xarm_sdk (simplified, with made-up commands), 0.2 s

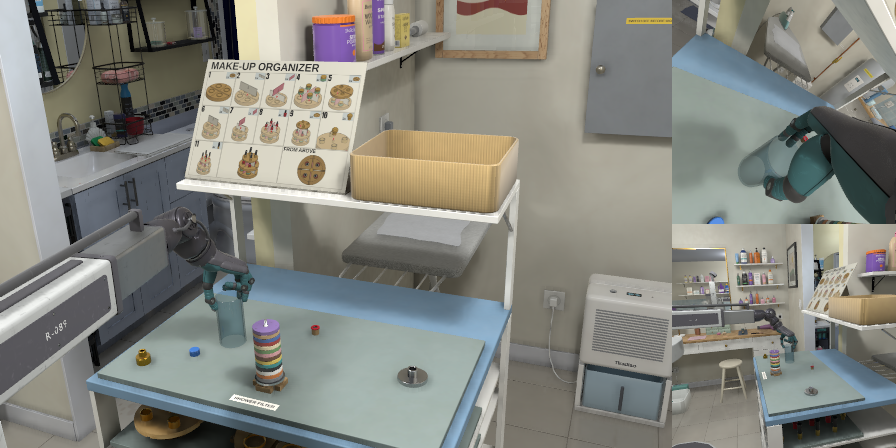R 771 109 118, 0 -1 -100, 92 -39 0, 53, tips 15 12 122, 24 80 123, 7 80 123, -8 30 73, -17 31 64. Base. Camera -277 -718 775, 83 44 -35, 46 -89 -4
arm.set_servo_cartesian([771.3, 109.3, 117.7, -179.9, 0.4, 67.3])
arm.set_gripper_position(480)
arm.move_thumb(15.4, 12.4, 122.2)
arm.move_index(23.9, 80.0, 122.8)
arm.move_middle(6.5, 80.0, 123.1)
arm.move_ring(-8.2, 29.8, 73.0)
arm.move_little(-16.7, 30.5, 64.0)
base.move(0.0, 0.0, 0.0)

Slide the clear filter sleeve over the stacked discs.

arm.set_servo_cartesian([771.3, 109.4, 123.0, -179.9, 0.5, 67.3])
arm.set_gripper_position(346)
arm.move_thumb(16.4, 28.0, 119.2)
arm.move_index(22.9, 70.7, 122.0)
arm.move_middle(6.5, 70.4, 121.2)
arm.move_ring(-8.2, 28.8, 69.0)
arm.move_little(-15.7, 30.5, 60.0)
